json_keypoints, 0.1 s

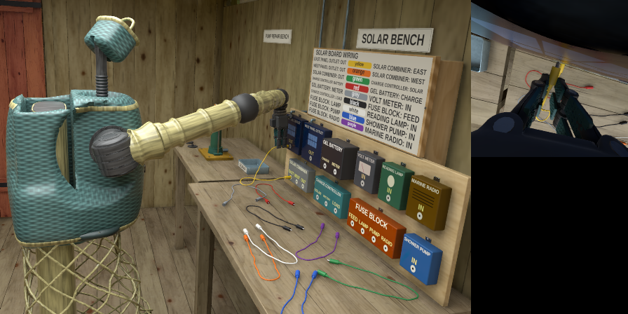R 916 233 239, 10 -1 -99, -8 -100 1, 14. Base. Camera -95 -1675 726, 36 90 -26, 93 -36 5
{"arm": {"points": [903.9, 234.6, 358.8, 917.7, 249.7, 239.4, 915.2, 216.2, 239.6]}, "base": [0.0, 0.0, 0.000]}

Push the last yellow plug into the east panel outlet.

{"arm": {"points": [911.1, 234.7, 357.5, 924.5, 242.9, 238.1, 923.0, 223.0, 238.3]}}
